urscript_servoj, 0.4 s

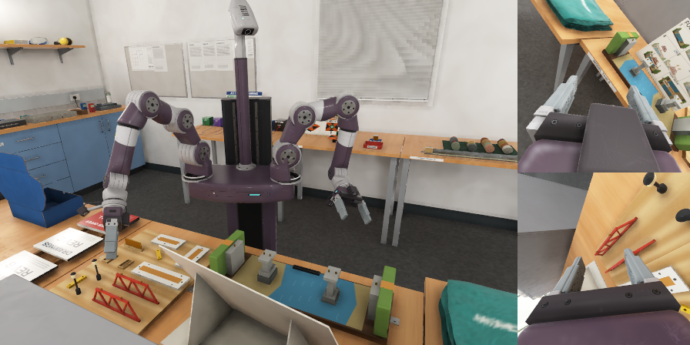R joints 25 25 23 105 -69 -31 -71, 543 -293 137, 69 21 -69, -56 -45 -70, 72. L joints 100 23 45 123 -82 -67 12, 221 443 108, 89 22 -41, 37 -86 36, 94. Torso joints 647. Base. Camera 1240 256 651, -93 -14 -35, -14 99 -3
servoj([0.4305, 0.4425, 0.4052, 1.8363, -1.2009, -0.5387, -1.2394]) # right
rq_move(59) # right
servoj([1.7492, 0.3961, 0.7782, 2.1404, -1.4319, -1.1682, 0.2115]) # left
rq_move(0) # left
set_torso([0.647])
set_base([0.000, 0.000, 0.0000])

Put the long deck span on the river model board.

servoj([0.4743, 0.5157, 0.3842, 1.7567, -1.6465, -0.8525, -1.9389]) # right
servoj([1.7489, 0.3971, 0.7789, 2.1399, -1.4307, -1.1680, 0.2106]) # left
set_base([0.000, 0.000, 0.0001])
